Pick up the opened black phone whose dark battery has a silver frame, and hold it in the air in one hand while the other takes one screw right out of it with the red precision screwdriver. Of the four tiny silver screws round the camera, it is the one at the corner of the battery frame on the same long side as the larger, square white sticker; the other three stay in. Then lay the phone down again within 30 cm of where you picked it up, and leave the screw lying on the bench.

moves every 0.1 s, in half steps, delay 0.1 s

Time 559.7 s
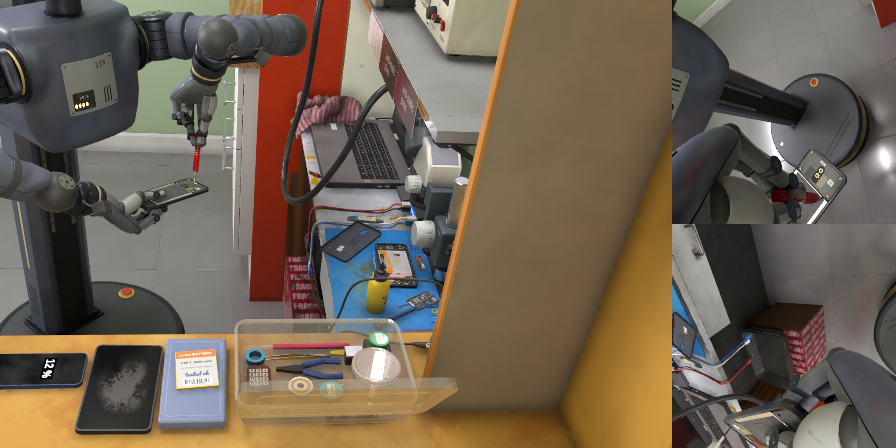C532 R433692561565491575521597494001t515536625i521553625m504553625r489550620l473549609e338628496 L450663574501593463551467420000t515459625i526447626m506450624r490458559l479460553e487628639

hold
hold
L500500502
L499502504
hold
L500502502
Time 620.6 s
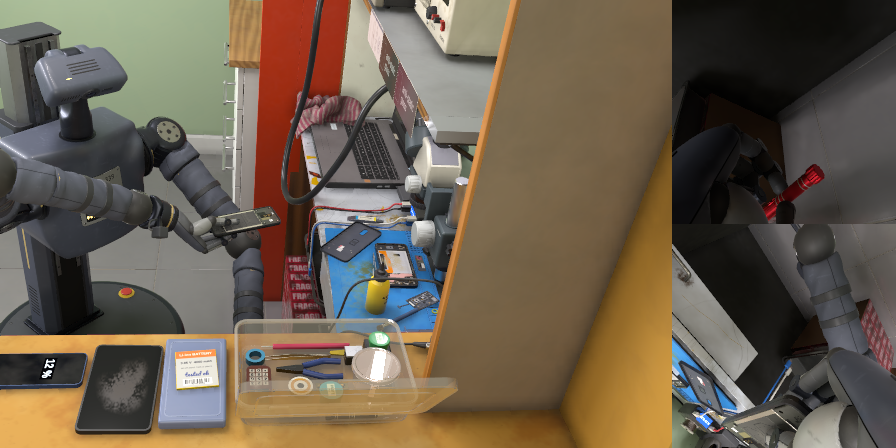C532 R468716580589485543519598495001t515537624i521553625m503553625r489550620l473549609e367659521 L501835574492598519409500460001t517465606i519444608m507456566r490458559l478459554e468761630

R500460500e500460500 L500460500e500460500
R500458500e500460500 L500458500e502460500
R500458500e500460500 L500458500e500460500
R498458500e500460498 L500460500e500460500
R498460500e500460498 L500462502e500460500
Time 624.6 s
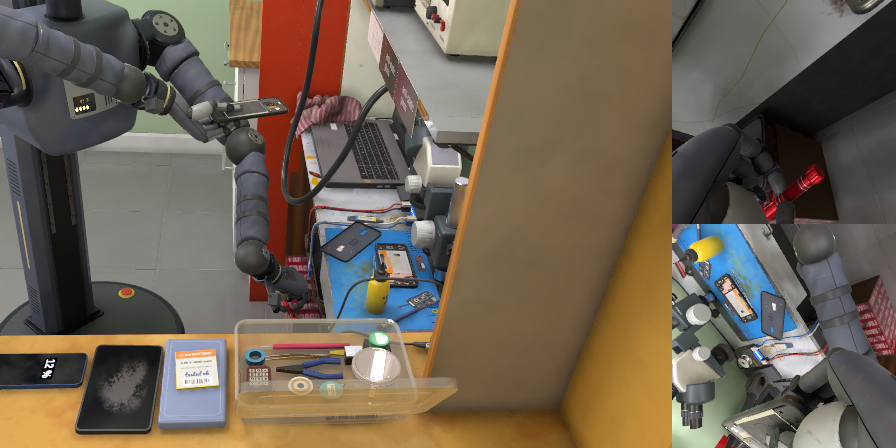C532 R468649580589485543519598495001t515537624i521553625m503553625r489550620l473549609e368591520 L501768574492598519409500460001t517465606i519444608m507456566r490458559l478459554e468693629

L500498500
hold
Rt501528488m501495498r500495497
hold
hold
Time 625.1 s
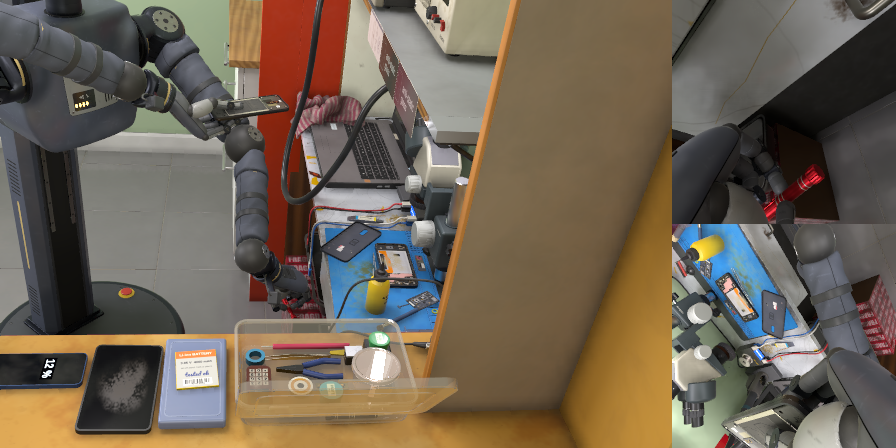C532 R468649580589485543519598495001t515537624i521553625m503553626r489550620l473549609e369591520 L501768574492598519409500460001t517465606i519444608m507456566r490458559l478459554e468692629

Re500522482
Re502540466
Re503548464
Re503552464
Re504556466
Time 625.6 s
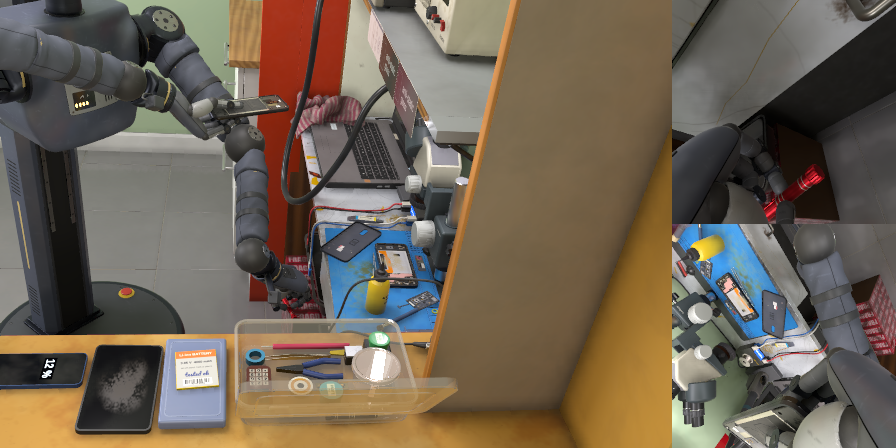C532 R468648580589485543519598495001t515536624i521553625m504552626r488550619l473549609e369597514 L501768574492598519409500459001t517465606i519444608m507456566r490458559l478459554e468692629

Rt502529487e504560466
Re504566466
Re506570468
R500498500500500498500e509574473
Re510578478
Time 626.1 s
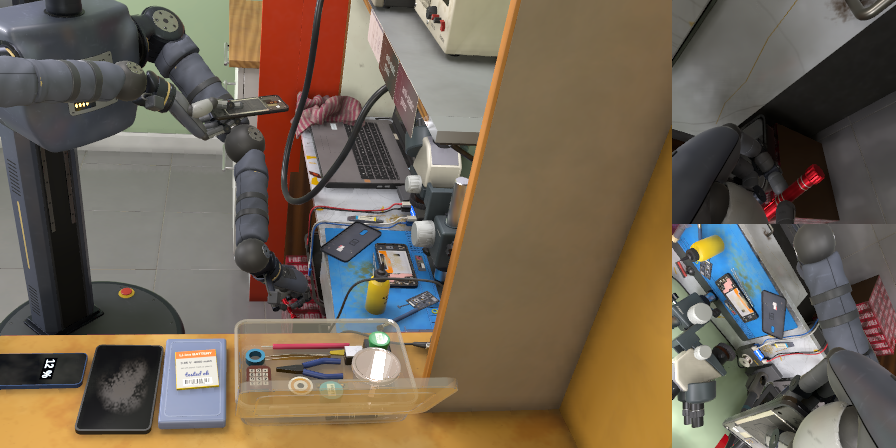C532 R468649580589485543519598495001t515536624i521553625m504552626r488550619l473549609e370614505 L501768574492598519409500460001t517465606i519444608m507456566r490458559l478459554e468692629

Re511580482
Re512582486
Re514582493
Re515588498
Re516586504
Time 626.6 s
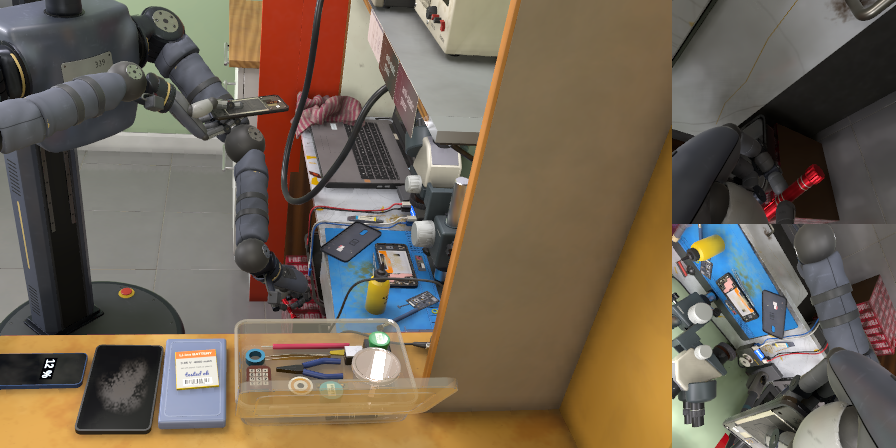C532 R468648580589485543519598495001t515536624i521553625m504552626r488550619l473549609e373635501 L501768574492598519409500460001t517465606i519444608m507456566r490458559l478459554e468692629

Re518590511
Re518590517
Re521588524
Re519588530
Re520588536
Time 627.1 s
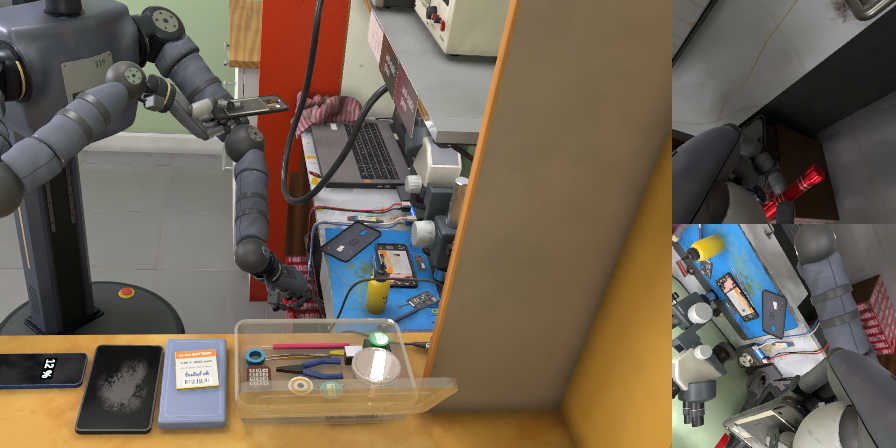C532 R468648580589485543519598495001t515536624i521553625m504552626r488550619l473549609e378659504 L501768574492598519409500460001t517465606i519444608m507456566r490458559l478459554e468692629

R496500499e513570532 L500498500
R487502493e495540513 L498496501
R475504484500496498500 L498490500
R462510472500494498500 L498484500
R450516461498492500500 L496478499
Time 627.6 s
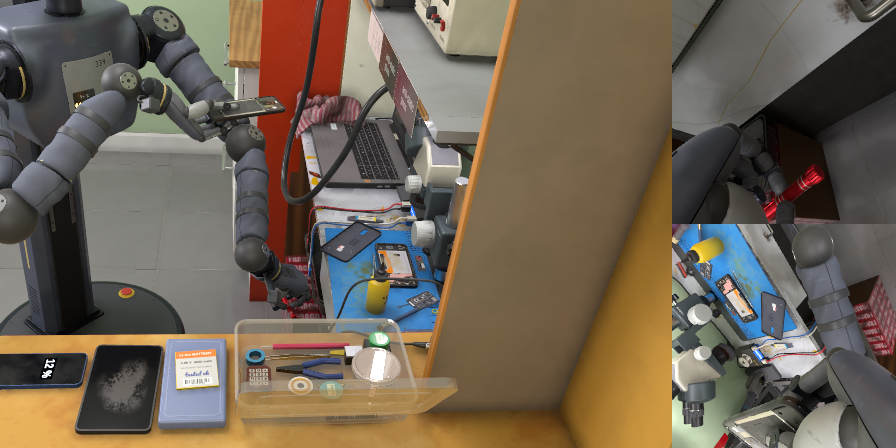C532 R465649578588484544520598495001t515536624i521553625m504552626r488550619l473549609e377674509 L501767574492598519409500460001t517465606i519444608m507456566r490458559l478459554e468691629

R440518452498488500500 L496472501500502500500
R433520448500488498500 L496466501500504500500
R431522446500488498500 L495460497500508500500
R433522448498488500500 L495450495500510500500
R436524451498486500500 L496442493500516500500
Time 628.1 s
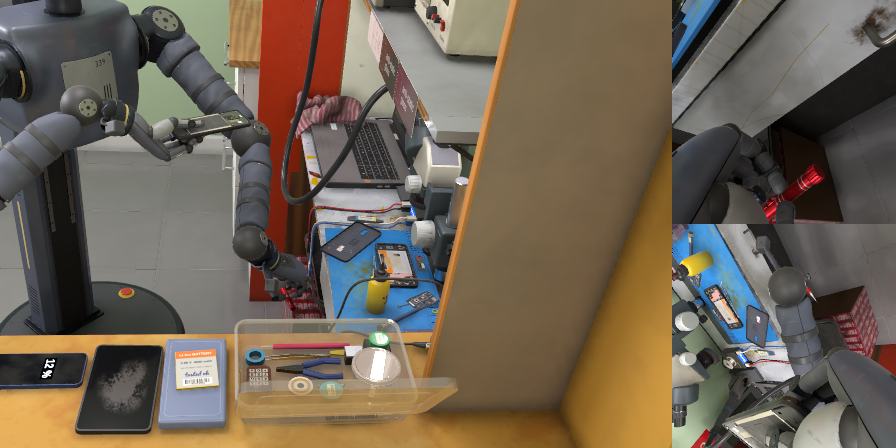C532 R449655566584484552521598496001t515536624i521553625m504552626r488550619l473549609e349675501 L500759573492598519407500462001t517465606i519444608m507456566r490458559l478459554e471690632

R441530456498486500500 L498436493500520500500
R450536463499486498500 L498434493500520500500
R456542468499486498500 L498432491500520500500e526468513
R462548472498486500500 L498432491501522502500e526466511
R465550477498486500500 L498432491501522502500e522468510
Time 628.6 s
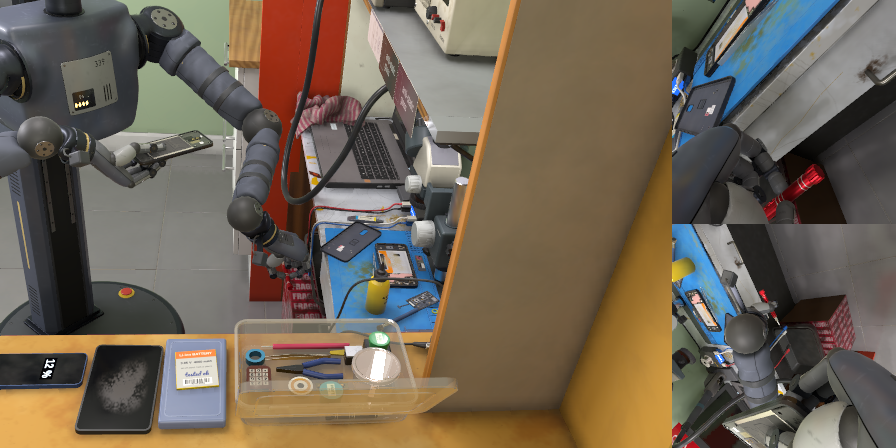C532 R433664555576484563522597498001t515536624i521553625m504552626r488550619l473549609e319670501 L499742571496598520402500479001t517465606i519444608m507456566r490458559l478459554e478683637

R466550479499486498500 L498432491500522500500e520468509
R469546482499488498500i499480490r501497498 L498432491500522500500
R476540488498490500500 L498438491500524500500
R487532495500492500500 L501446488500526500500
R495524503500494500500 L506458485500532500500
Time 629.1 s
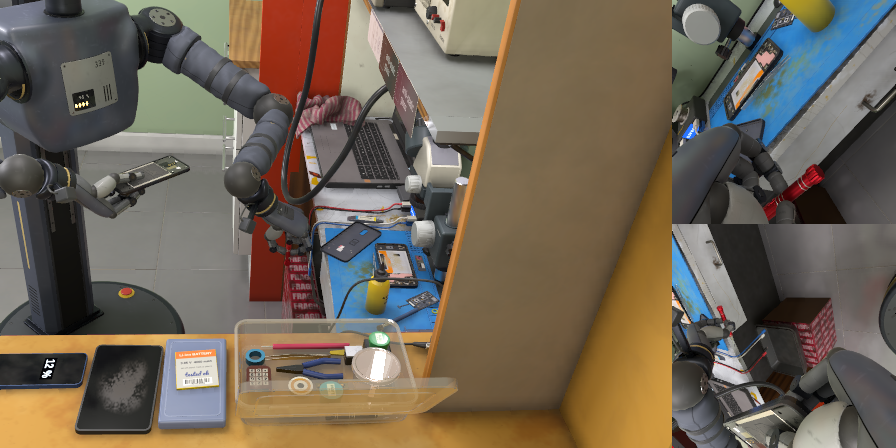C532 R424677550568484571523597499001t515536624i519553625m504552626r489550619l473549609e306666505 L499724569500598521400500500001t517465606i519444607m507456566r490458559l478459554e483675639

R502518507i500481491r500498499 L512472484500536500500
R508512510 L515484483500540500500
R509510513 L517492482500544502500e514480526
R507510512 L519496482500546502500
R507510512i497480490m501495497 L519496482498546500500i501504497
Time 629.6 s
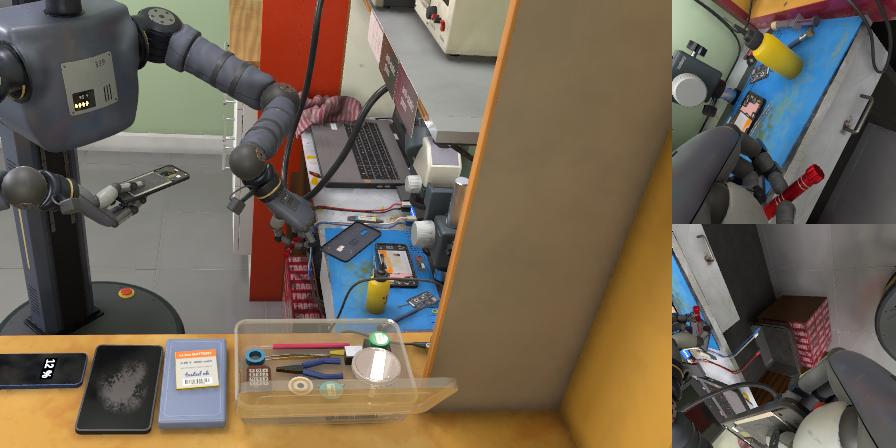C532 R425682551566484573523597500001t515536624i522553625m504553626r489551620l473549609e308669506 L502717564507598520406499535001t518465606i519444607m507456566r490458559l478459554e487669644

R507512512 L517496480498546500500i501503498
R508512510 L519494480498546500500
R508512510 L519494480500546500500t500497499i501504498
R507510512 L521496483500546500500t500496499m500500499r500500499l501500499
R507510512 L521498481498546500500t500495498i501505497m500500498r500499498l501500498
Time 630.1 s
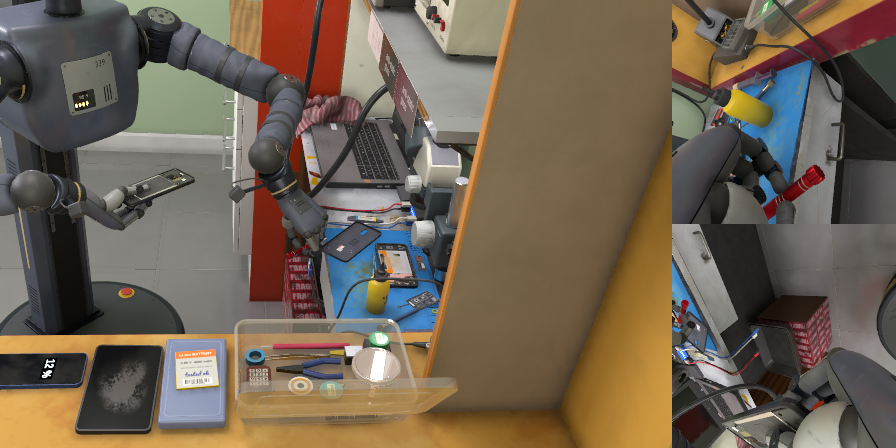C532 R427685554566484573523597500001t515536624i521553625m505553625r488551620l473549609e310673506 L508716559515598515430499571001t517466606i519444607m507455566r490458559l478459554e489666650

R508510510 L523502481498546500500m500500497e505488512
R508512510 L526508480500546500500t500494497i500506496r500499498l500499498
R508512510 L529514476500546502500t500494498
R508512510 L533520475500546502500i501506496
R510510511t503529487l501499500 L535522476498544500500
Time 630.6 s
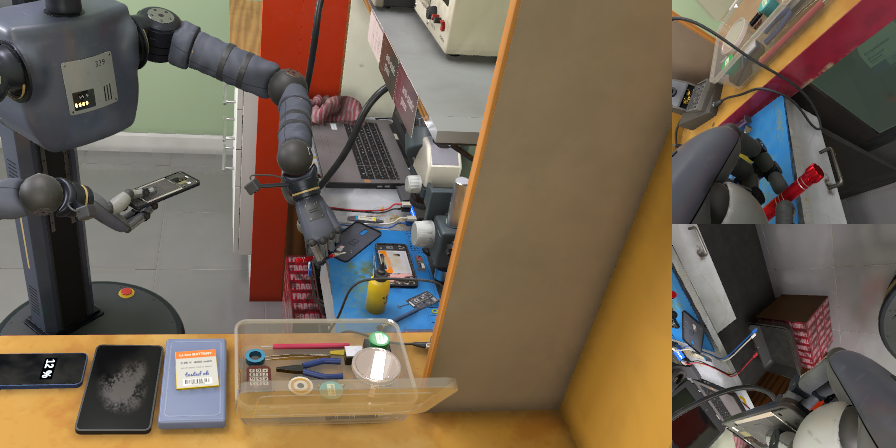C532 R429688557566484573523597500001t515536624i521553625m505553625r488551620l473549609e313676506 L514717552519598508466499594000t517465606i519444607m507455563r490457557l478458551e490664651

R508510510 L534524480499542498500
R508510510 L529526483499536498500
R506510510 L526526486498526500500
R504508507 L519526490500516500500
R503504505 L516522496500508500500
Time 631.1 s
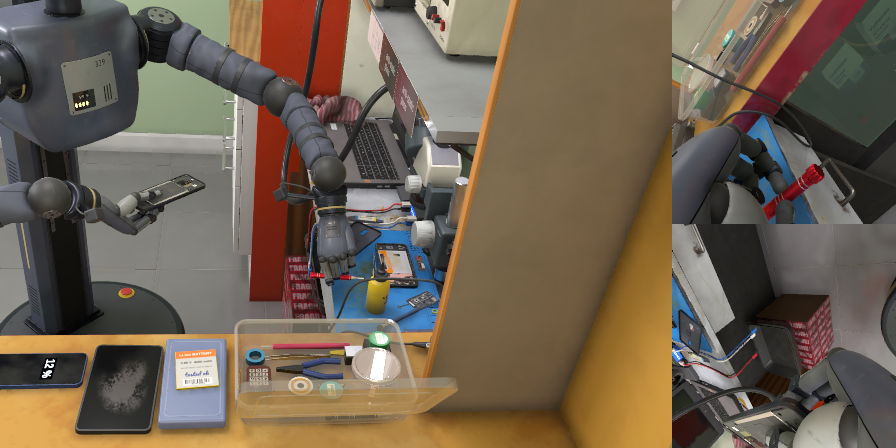C532 R432691560566484573523597500001t515536624i521553625m505553625r488551620l473549609e316680507 L523724547520598500500500600000t517465606i519444607m507456563r490457556l478458551e487667644

R501502504 L510520500t501495498i501506497m500499499r500500499
Rt504529487m500495498l499500500 L506514501t500497499i500504498
L502506500500500498500t500498499i500503498m500500501r500500501l500501501
R500498500 L500500500i501503498m500501503r500501502l501501502
Lr500501503
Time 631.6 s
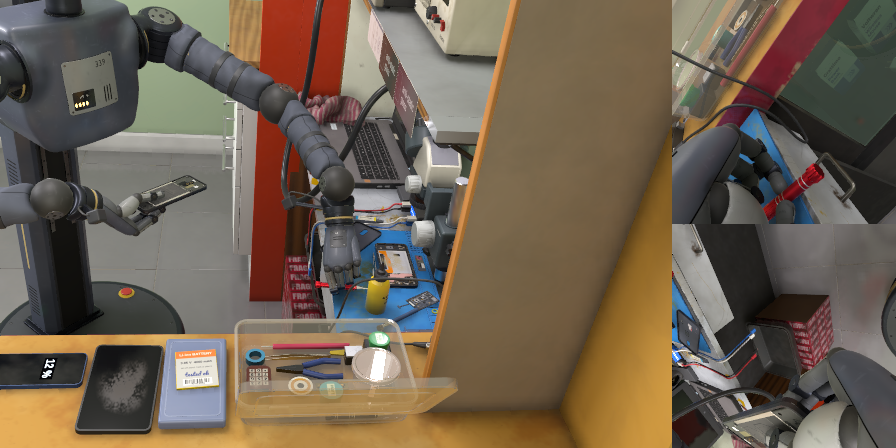C532 R432692561567484573523597500001t515536624i521553625m504553626r488551620l473549609e316681507 L526729546520598499504500600001t517465607i519444608m507455563r490457556l478458551e486670641

Lm500501502l501501502
hold
L502500500
L504502499
L504506499
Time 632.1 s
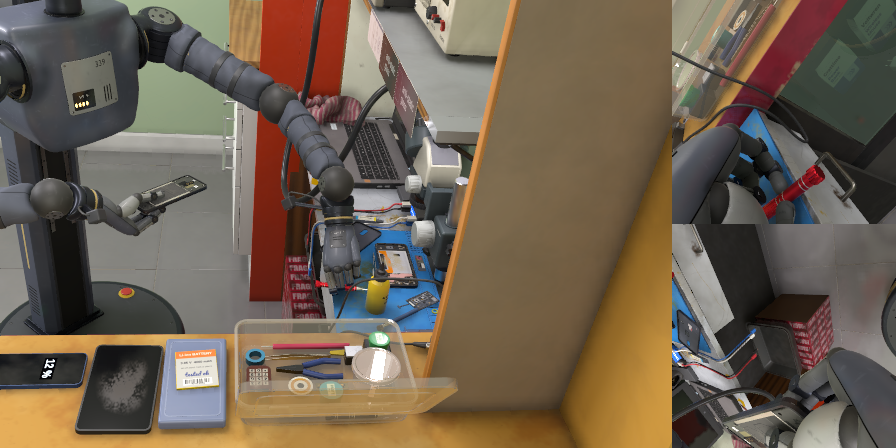C532 R432692561567484573523597500001t515536624i521553625m504553626r488551620l472549609e316681507 L526729546521598499504500600000t517465606i519444607m507456566r490458559l479460554e486670641

L504508501
L502506500
L500504500
hold
hold
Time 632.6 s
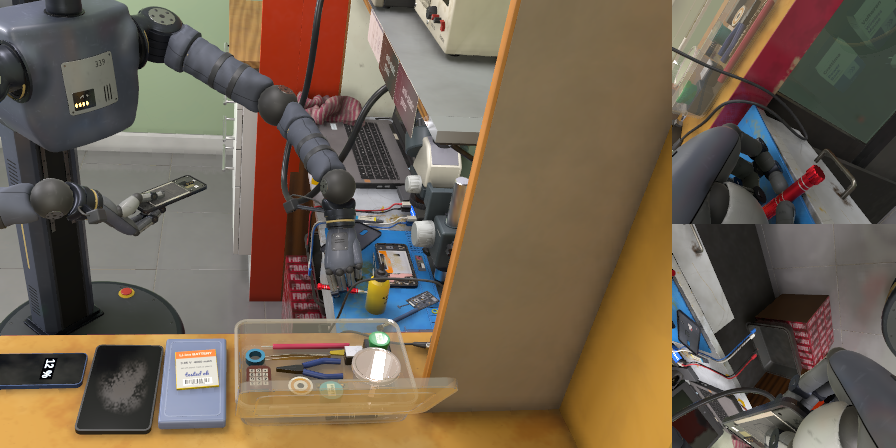C532 R432692561567484573523597500001t515536624i521553625m504553626r488551620l472549609e316681507 L527730546521598499504500600000t517465606i519444607m507456566r490458559l479460554e485670640

Rl501500500 Lm500500501
Lt500499500i500501500
Lt500501500i500499500m500500499
Lt500502500i500498500m500500499
Lt500504500i500496500
Lt500505500i499496500
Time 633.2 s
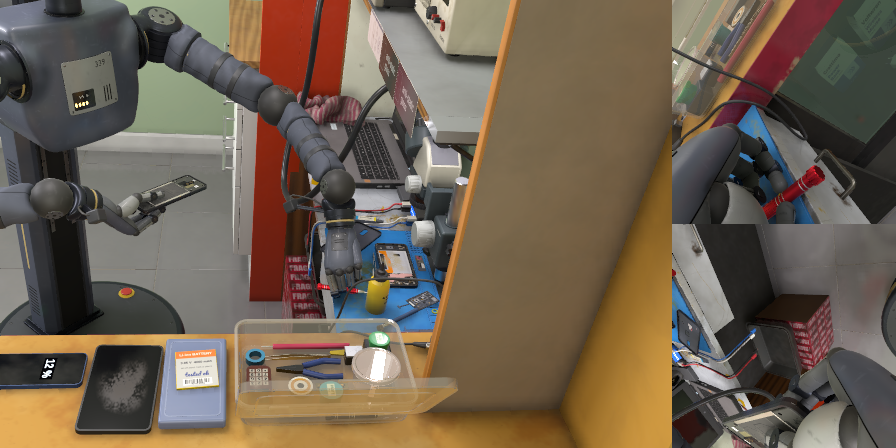C532 R432692561566484573523597500001t515536624i521553625m504553626r488551620l473549609e316681507 L527730546521598499504500600002t517466606i519443608m507456566r490458559l479460554e485670640

Li499493500m500500504r500500502l500500502
Lt500501500i498494500m500500506r500501505
Li499496500m500500506
Li499499500m500500505r500501504l500500502
L500500500
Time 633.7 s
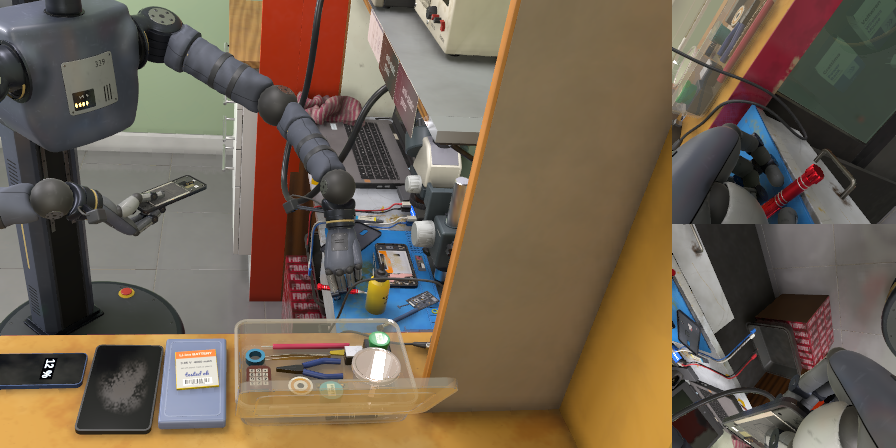C532 R432692561567484573523597500001t515536624i521553625m504553626r488551620l473549609e316681507 L527730546521598499504500600010t517471607i518435607m507457571r490459563l479460556e485670640

Lr500500502l500500502
Li500501501l500500502
hold
L500496500
L500490500l500501501
L500480502m500500501
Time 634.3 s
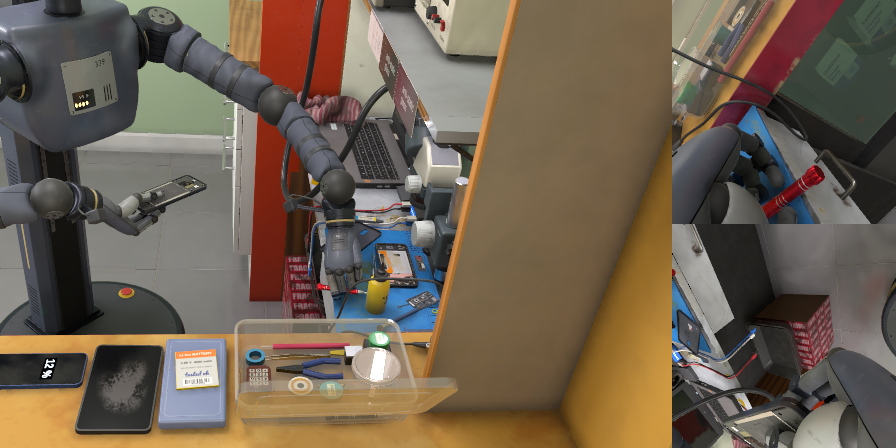C532 R432692561567484573523597500001t515536624i521553625m504553626r488551620l473549609e316681507 L527730546521598499504500600009t517470606i518436608m507457574r490459566l478460559e485670640

L498470501
L491464504500502494500l501500500
L484464508499502487500e517478533
L472466512499504479500e518476544
L465468516499504473500e517480548
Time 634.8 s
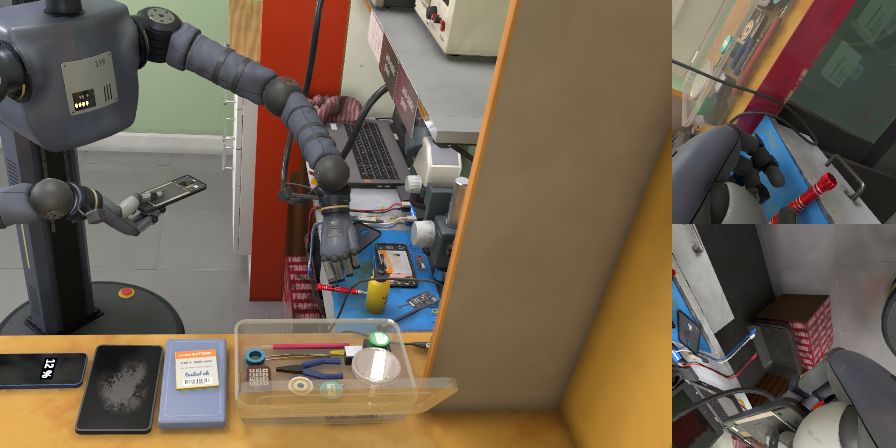C532 R432692561566484573523597500001t515536624i521553625m504553626r488551620l473549609e316681507 L525722547527596499505500600009t517470606i518436608m507457574r490459566l479461559e488667645

L461472517499504473500e512488542
L463474516498504475500e508492533
L470482511499504479500e504494524
L482488508499502487500
L491494502500502494500
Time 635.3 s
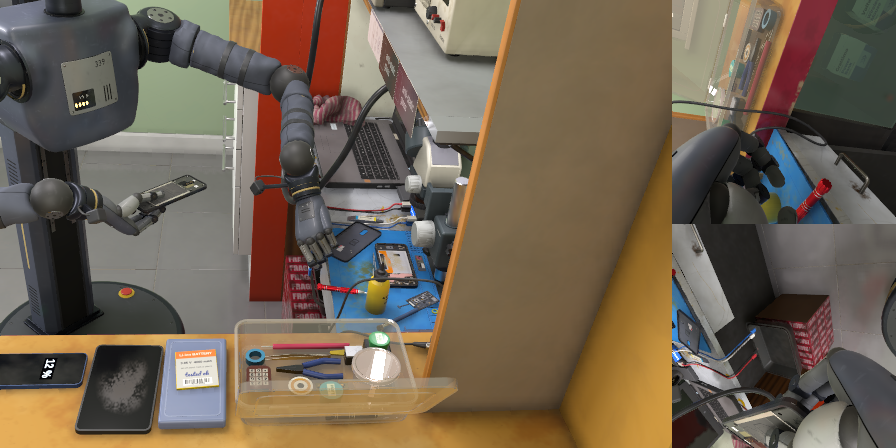C532 R432692561566484573523597500001t515536624i521553625m504553626r488551620l473549609e316681507 L516715551548587496509500600009t517470606i518436608m507457574r490459566l479461559e491663655

hold
hold
hold
Rt504530486m500494497
Lt501502504i500496505m499500503
Lt501512513i499485514m499497519
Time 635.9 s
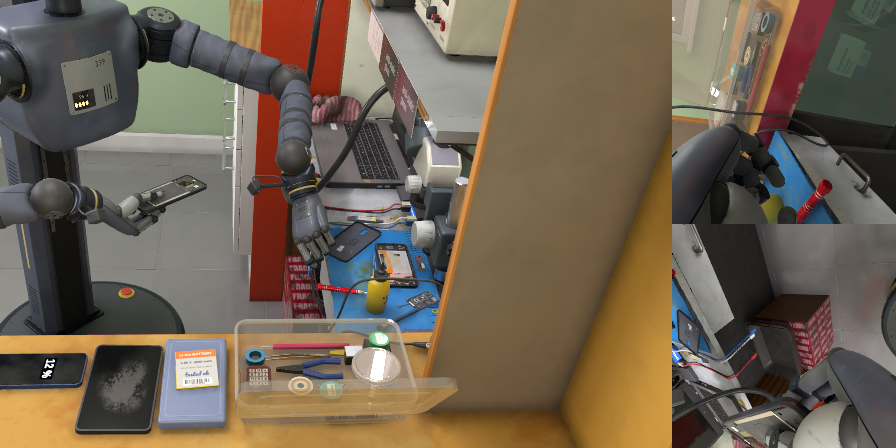C532 R432692561567484573523597500001t515536624i521553625m504553626r488551620l473549609e316680507 L516714551550587495509500600009t517470607i518436608m507457574r490459566l479461559e491663656

Lt501527517i500471516m498476541
Lt500533513i503467510m500453545
Lt498530505i505477503m501441531
Lt498518500i506489500m502459512
Lt497509499i504496500m501478502
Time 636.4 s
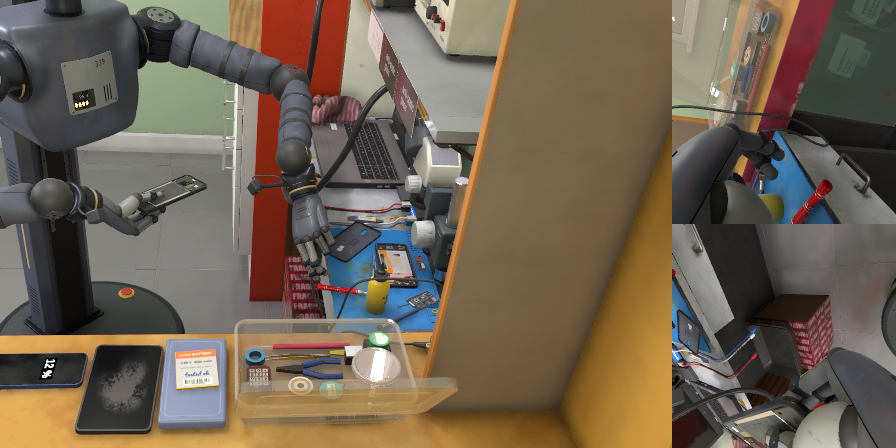C532 R432692561566484573523597500001t515537624i521553625m504553626r488551620l473549609e316680507 L516714551550587495509500600090t517507624i520399625m506407625r490459566l479461559e491663656

Li502496499m500493499
Lt499497501i501503500m500503499
L498500501499500496500t500488501i500512500m500511499
L496502501500500492500t500483501i500511500m500512500
L491508502500500485500t500487500m500513500
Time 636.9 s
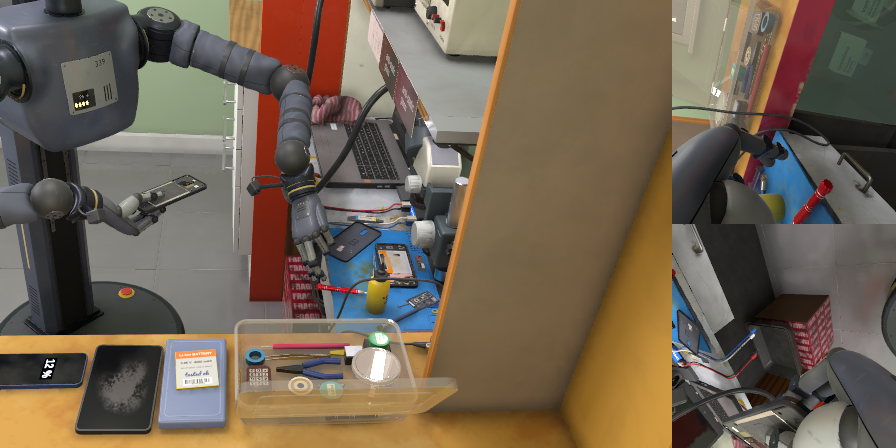C532 R432692561567484573523597500001t515537624i521553625m504553626r488551620l473549609e316680507 L515714551551586495509500600086t515505625i523405627m506402625r490459566l479461559e491663656

L487510501499500479500t500490499i501508499m500513500
L485512502498500475500t500486500i501512500m500512500
L485512502496500474500t500485500i500512500m500512500
L485512502497500472500t500487500i500512500m500512500
L485510500499500473500t500490500i500512500m500512500
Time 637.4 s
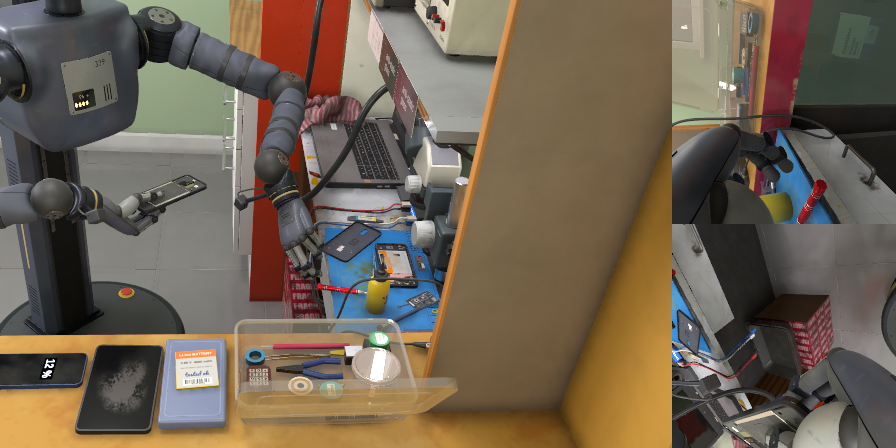C532 R432692561566484573523597500001t515537624i521553625m504553626r488551620l473549609e316680507 L513717551568573494509500600048t515483624i524420625m506421625r490459566l479461559e489668657

L485512500499500473500t500491500i500512500m500511500
L487512501497500472500t500499500i500501500m500501500
L485512502497500472500t501488497i499506499m500506498r500500498l500500499
L487512501499500473500t500498500i500503500m500502500r500501500l500500501
L490514500499500473500t501490498i499508499m500506499r500500499l500500499e490522491
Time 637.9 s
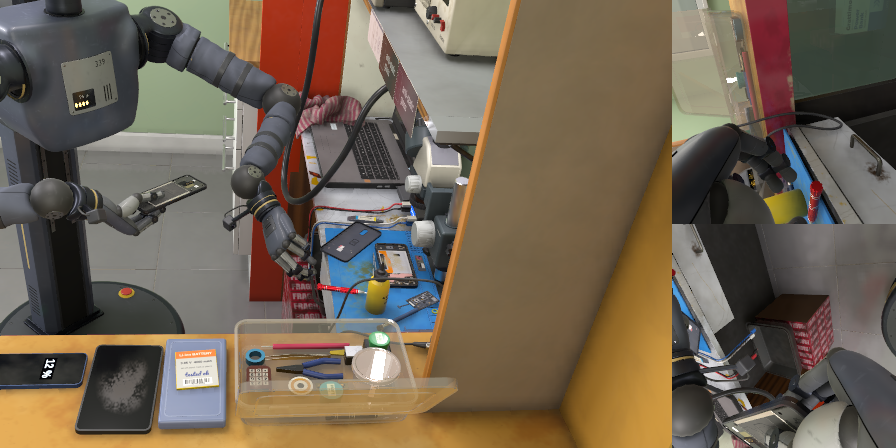C532 R432692561566484573523597500001t515537624i521553625m504553626r488551620l473549609e316680507 L510719551584553492509500600025t516472623i523431625m506432624r490459565l479461559e487676656

L492514498498500475500t499504501i500500501m500500501r500500501l500500501e490520489
L495516497498500475500t500495499i500503499m500503499r499500500l500500499e488522489
L499516496498500475500t499504501i501498500m500498501r500500501l500500501
L503518495498500477500m500499501
L504520493498500477500i500498501
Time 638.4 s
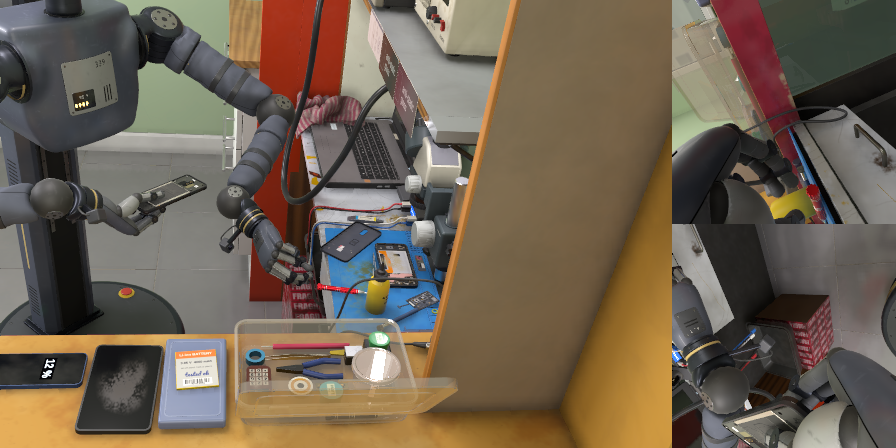C532 R432692561567484573523597500001t515537624i521553625m504553626r488551620l473549609e316681507 L509722550594532491509500600020t515469623i524435625m506435625r490460566l479461559e483682654

L504518491498500477500t500502501
L504518493498500477500
L504518493498500477500
L504518493497500479500
L503512495498500483500
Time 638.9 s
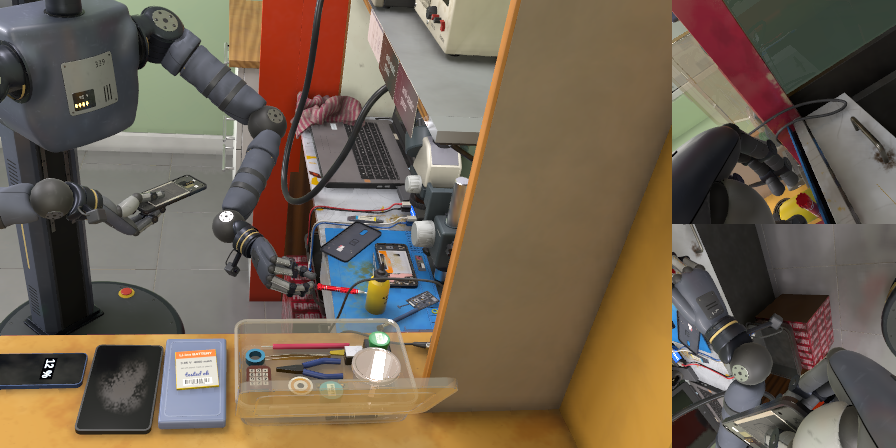C532 R432692561567485573523597499001t515537624i521553625m504553626r488551620l473549609e316681507 L510727548599511491509500600024t515473625i523434626m506434626r490460566l479461560e479688650

Rr500498499 L502508499500500490500
L500504498500500494500
hold
L500500500500500500500
hold
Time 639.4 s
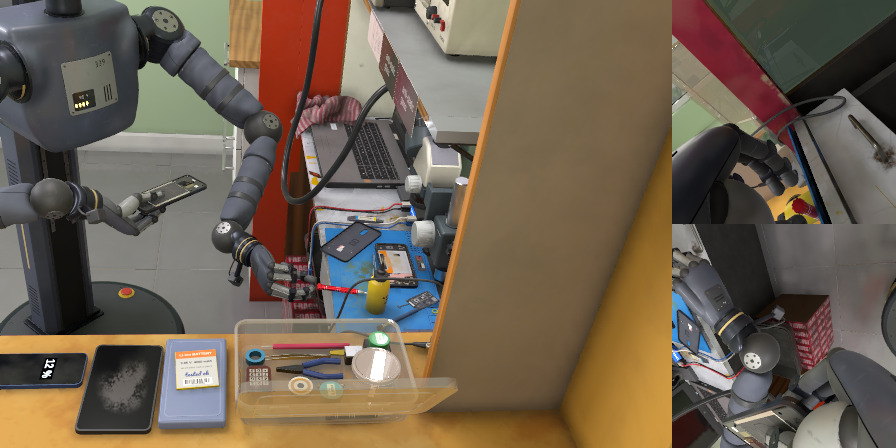C532 R432692561567484573523597500001t515537624i521553625m504553626r488551620l473549609e316681507 L511728547600503491509500600024t515473625i523434626m506434626r490460566l479461560e477691647

Lt500499500i500501500m500501500
L502498500t500494499i500503499m500503499r500500499l500500499
L506498501t500498500i500502500m500502500r499500500l500501500
L510500500
L515500500
L519500499l501500500
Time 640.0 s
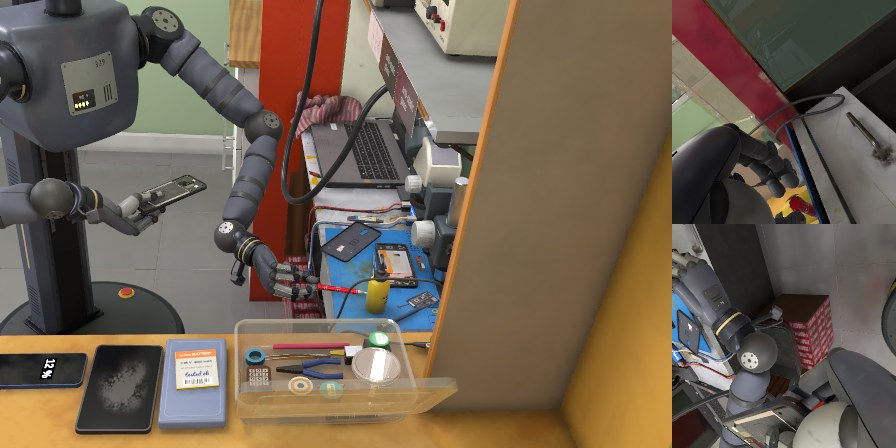C532 R432692561567484573523597500001t515537624i521553625m504553626r488551620l473549609e316681507 L512728547600503491509500600019t515470624i523436626m506436625r490460566l478461560e477690647

L521500497
L519500499
L517498498
L513498499
L508500500
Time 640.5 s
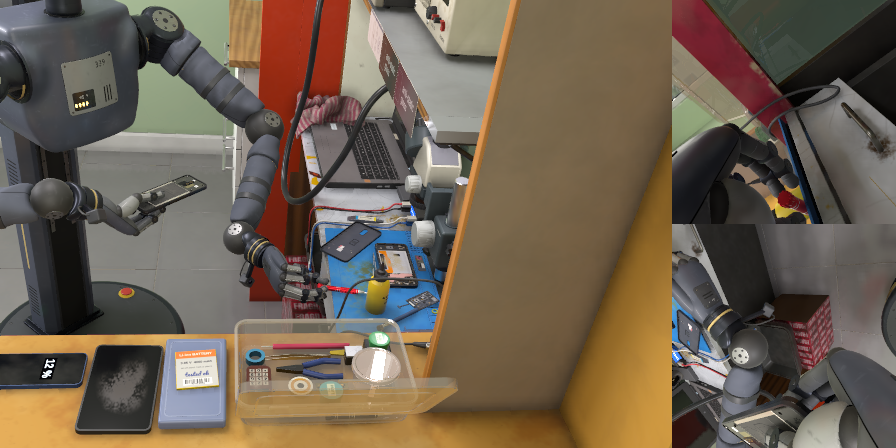C532 R432692561567484573523597500001t515537624i521553625m504553626r488551620l473549609e316681507 L518728547600503491509500600020t515470625i523436626m506436625r490460566l479461560e478689647

hold
hold
hold
Lt500495500i500506500m500505500
hold
Lt500495500i500506500m500506500
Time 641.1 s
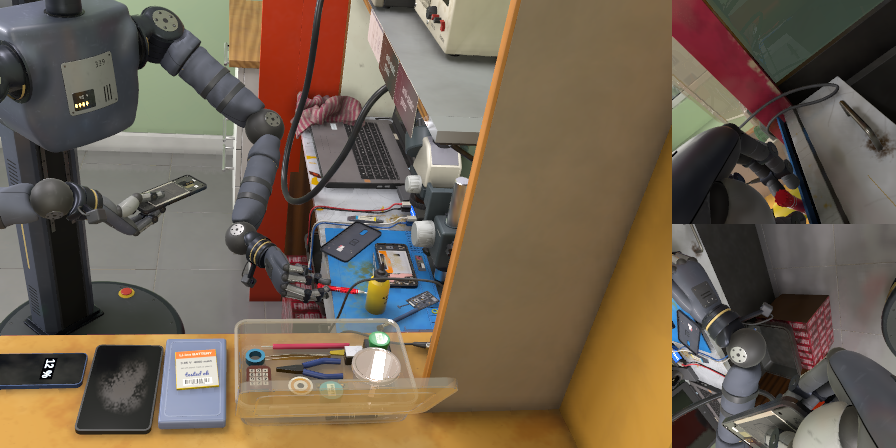C532 R432692561567484573523597500001t515537624i521553625m504553626r488551620l473549609e316681507 L518728547600503491509500600015t515468625i524438626m506438626r490460566l479461560e478689647

Lt500495500i500506500m500506500
Lt500495500i500506500m500506500
Lt500495500i500506500m500506500
Lt500498499i500503499m500501499
Lt501494497i499504498m500502498r500500499l500500499
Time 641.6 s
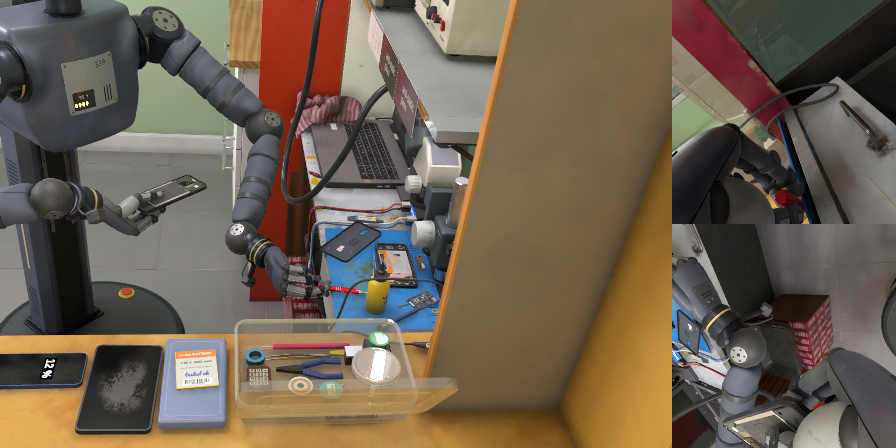C532 R432692561567484573523597500001t515537624i521553625m504553626r488551620l473549609e316681507 L518728547600503491509500600004t515464625i524445627m506446626r490460566l479461560e478689647

Lt501489496i498505497m500503497r501500497l500500497
Lt502488496m500504498l501500497
Lt501490497r500500497
Li499506498r500500497l501499497
hold
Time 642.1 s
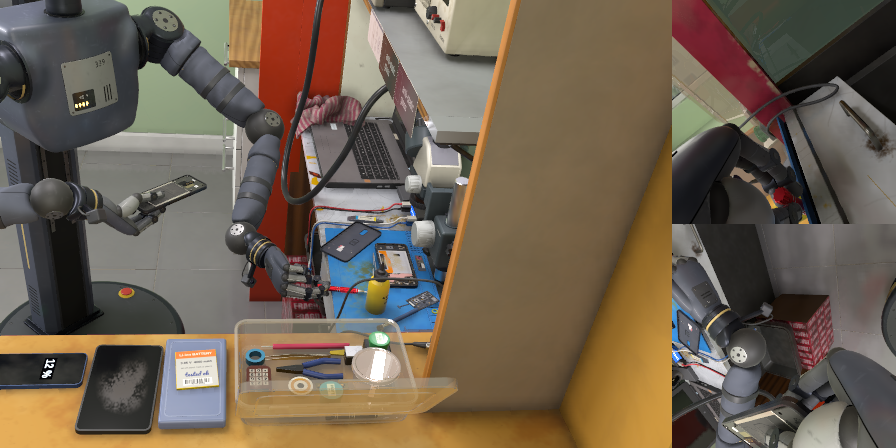C532 R432692561567484573523597500001t515537624i521553625m504553626r488551620l473549609e316681507 L518728547600503491509500600002t515462624i524445626m506446625r490460563l479461557e478689647

Lr500500497
Lr500500497l500500498
L500498500
L500496500r500499497l500500498e504492499
L500490502500500502500
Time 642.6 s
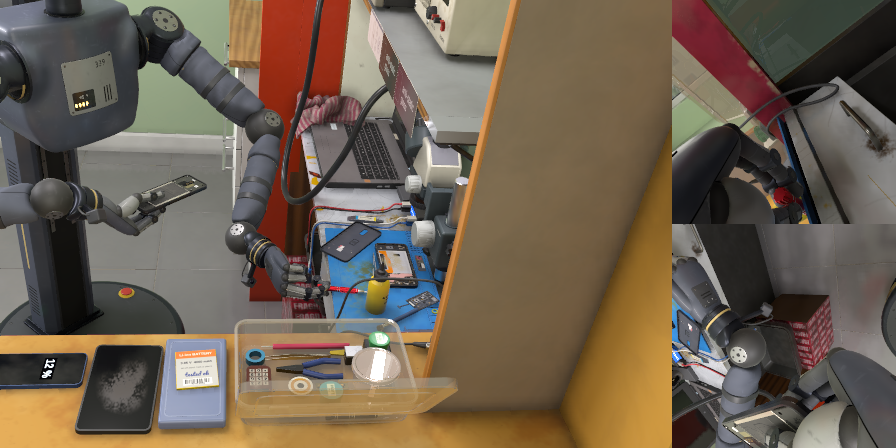C532 R432692561567484573523597500001t515537624i521553625m504553626r488551620l473549609e316681507 L518728547600504491509500600002t515462624i524446625m506445625r490460559l479460553e478689647

L497480505501500504500
L498472508502502509500r499499499l500499499
L499460512502502517500
L500448516502502525500
L500438518504504534500r500498499l500499499e535444540
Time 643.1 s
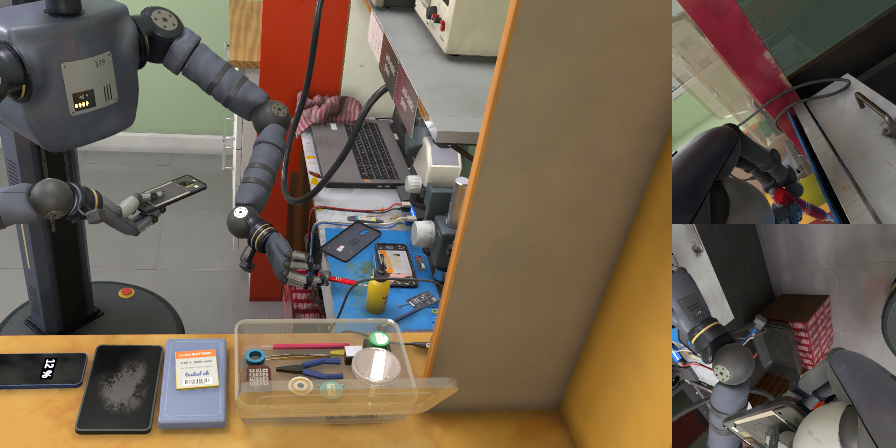C532 R432692561566484573523597500001t515537624i521553625m504553626r488551620l473549609e316681507 L518721549599514490510500600002t515462624i524446625m506445625r490459557l478459552e481685651

L501434521504506540500e537432540
L499430520505506545500e533426539
L497428520507504547500e529422534
L495426519509506548500e524418529
L494426517509506548500e519418523
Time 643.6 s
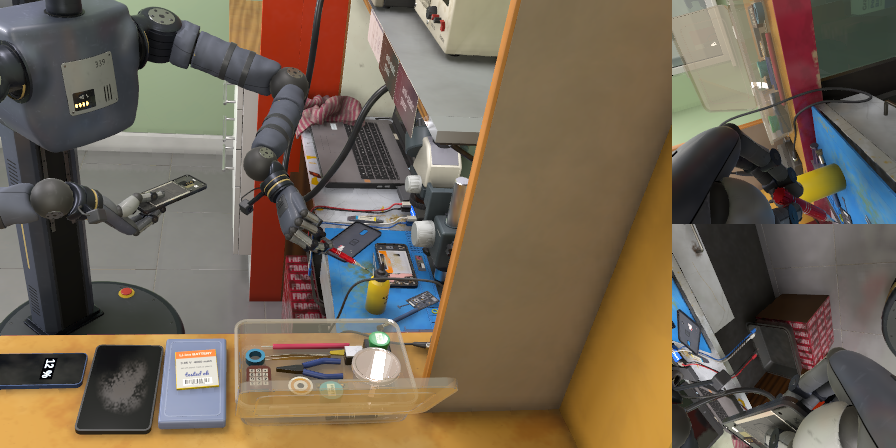C532 R432692561566484573523597500001t515537624i521553625m504553626r488551620l473549609e316681507 L517704554585550487515500599002t515462624i524446625m506445625r490457556l478458551e490667661

L494428517509506548500e514420520
L488430516509506548500
L482430516507504545500
L466434514508504541500
L453436515507504537500
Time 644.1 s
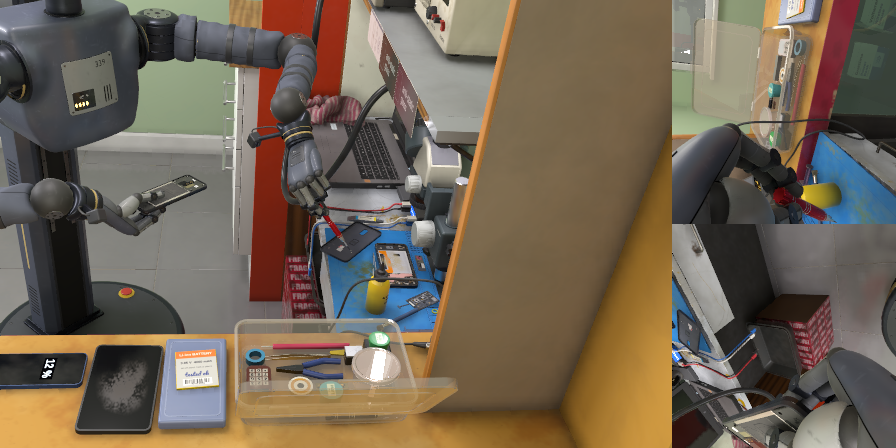C532 R432692561566484573523597500001t515537624i521553625m504553626r488551620l473549609e316681507 L513686559557581488521500598002t515462624i524446625m506445625r490457556l478458551e493647667

L441440514506504532500
L433442514507504531500
L427442513507504529500
L427442513508504527500e498468491
L427444513508504527500e498468493
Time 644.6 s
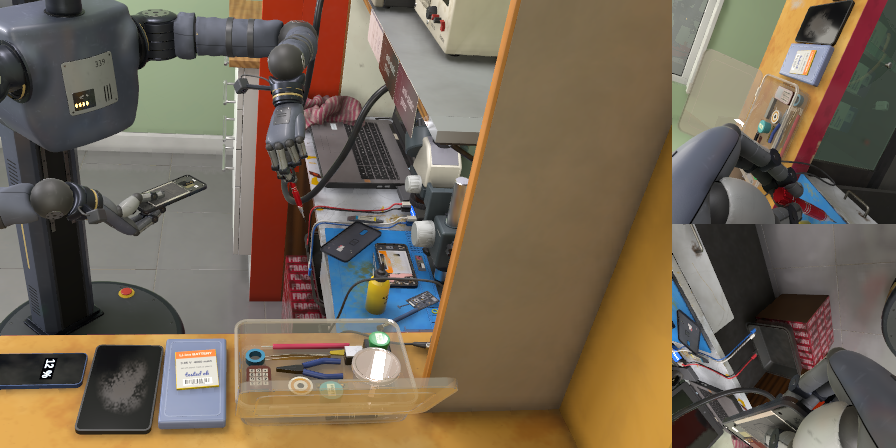C532 R432692561566484573523597500001t515537624i521553625m504553626r488551620l473549609e316681507 L494670562531595492525500597002t515462624i524446625m506445625r490457556l478458551e493639667

L429446513508504527500
L429452511506504524500
L432462510505504522500
L435474511504502517500
L438484509501502511500
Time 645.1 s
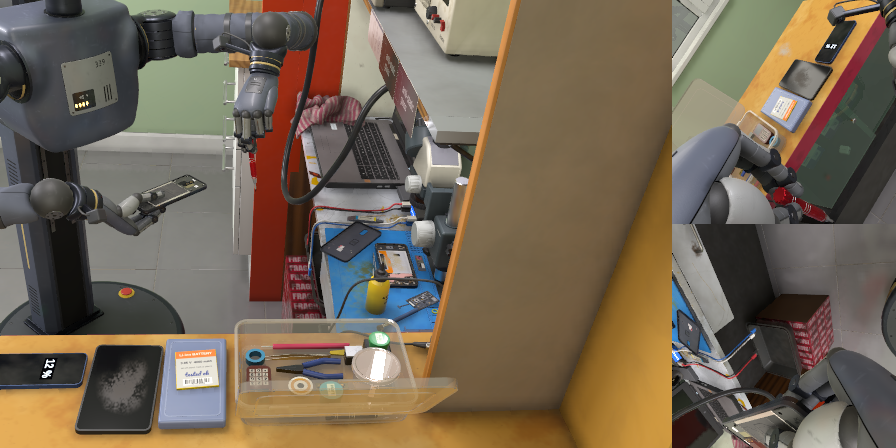C532 R432692561566484573523597500001t515537624i521553625m504553626r488551620l473549609e316681507 L474658566509599497528501596002t515462624i524446625m506445625r490457556l478458551e493633664

L438494509500502508500
L440500510500502508500e498490500
L440500508500502506500
L440500508499502506500
L444500509499504506500t502491497
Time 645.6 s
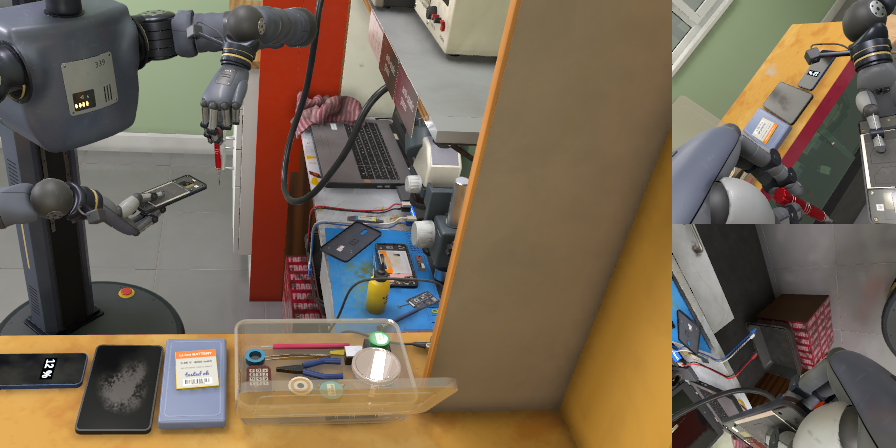C532 R432692561566484573523597500001t515537624i521553625m504553626r488551620l473549609e316681507 L458656568503600497530502595001t515462624i524446625m506445625r490457556l478458551e492631664

L452502509
L462502505499502504500
L474500504499500504500
L485500502
hold
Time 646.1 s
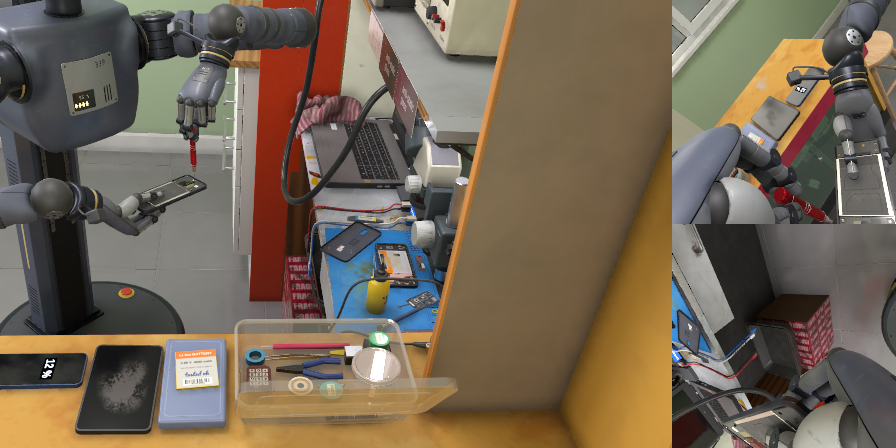C532 R432692561566484573523597500001t515537624i521553625m504553626r488551620l473549609e316681507 L447657570499600496531504595001t515462624i524446626m506445625r490457556l478458551e492631662

hold
hold
L500500502500506500500
L500500502498514500500
L499500504496520501500
L499500504496524501500
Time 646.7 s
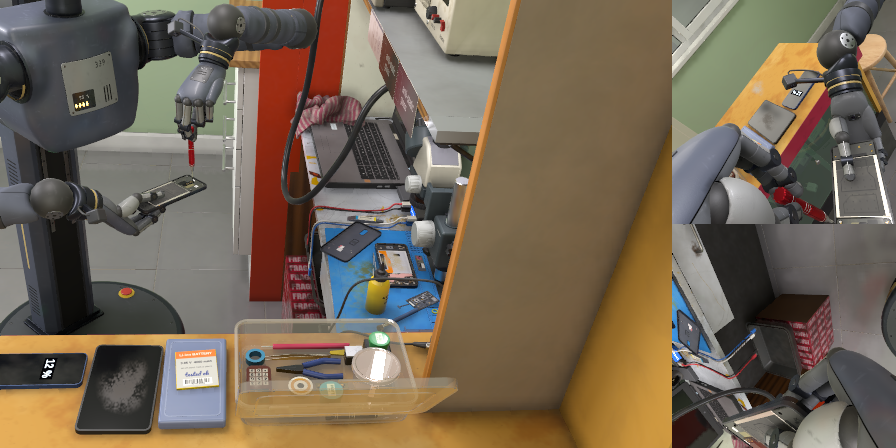C532 R432692561567484573523597500001t515537624i521553625m504553626r488551620l473549609e316681507 L447657570499600496536505593001t515462624i524446626m506446625r490457556l478458551e493631662

L499502504496528499500
L499502506496528499500
L499506506496528501500
L501508504496528501500
L501510504496528499500e501514496
